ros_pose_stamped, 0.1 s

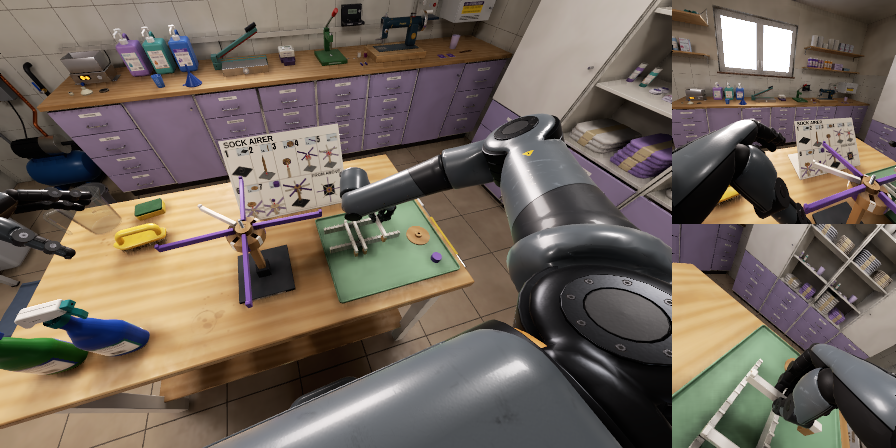R 559 -335 100, 0 0 -100, -3 -100 0, 5, tips 17 36 123, 24 57 125, 6 57 125, -13 41 58. L 539 333 378, 7 -69 -72, -99 7 -15, 96, tips 17 13 122, 29 -106 123, 6 -107 125, -18 -107 121. Base. Head -20 52. Camera 122 -26 716, 58 -21 -78, -34 -94 0
right_pose: {position: {x: 0.5588, y: -0.3346, z: 0.1003}, orientation: {x: -1.000, y: 0.017, z: -0.002, w: 0.002}}
right_gripper: {position: 0.0049}
right_thumb: {thumb_x: 0.0166, thumb_y: 0.0357, thumb_z: 0.1234}
right_index: {index_x: 0.0244, index_y: 0.0571, index_z: 0.1249}
right_middle: {middle_x: 0.0056, middle_y: 0.0571, middle_z: 0.1248}
right_ring: {ring_x: -0.0134, ring_y: 0.0413, ring_z: 0.0578}
left_pose: {position: {x: 0.5389, y: 0.3327, z: 0.3781}, orientation: {x: 0.611, y: -0.697, z: 0.304, w: 0.220}}
left_gripper: {position: 0.0960}
left_thumb: {thumb_x: 0.0169, thumb_y: 0.0126, thumb_z: 0.1220}
left_index: {index_x: 0.0291, index_y: -0.1060, index_z: 0.1235}
left_middle: {middle_x: 0.0056, middle_y: -0.1069, middle_z: 0.1246}
left_ring: {ring_x: -0.0180, ring_y: -0.1070, ring_z: 0.1210}
base: {forward: 0.0000, left: 0.0000, turn_left: 0.000}
head: {pan: -0.350, tilt: 0.900}

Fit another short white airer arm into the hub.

right_pose: {position: {x: 0.5539, y: -0.3104, z: 0.1332}, orientation: {x: -0.999, y: -0.053, z: -0.001, w: 0.002}}
right_gripper: {position: 0.0000}
right_thumb: {thumb_x: 0.0186, thumb_y: 0.0510, thumb_z: 0.1182}
right_index: {index_x: 0.0234, index_y: 0.0485, index_z: 0.1219}
right_middle: {middle_x: 0.0056, middle_y: 0.0496, middle_z: 0.1215}
right_ring: {ring_x: -0.0132, ring_y: 0.0412, ring_z: 0.0578}
left_pose: {position: {x: 0.5386, y: 0.3331, z: 0.3783}, orientation: {x: 0.611, y: -0.697, z: 0.304, w: 0.220}}
base: {forward: 0.0002, left: 0.0000, turn_left: 0.000}
